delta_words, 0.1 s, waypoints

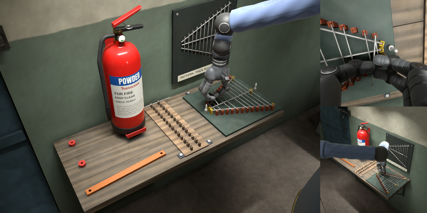R 231 855 1105, -6 100 -6, -95 -7 -29, 0, tips 0 -9 158, 15 8 160, -15 8 160. Base. Camera 925, -1 63 77, 100 2 0

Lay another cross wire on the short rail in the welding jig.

R right 26 down 14 near 1 tipaway 1 ccw 11 tipright 3t500503497i500498500m500498500 B500500501
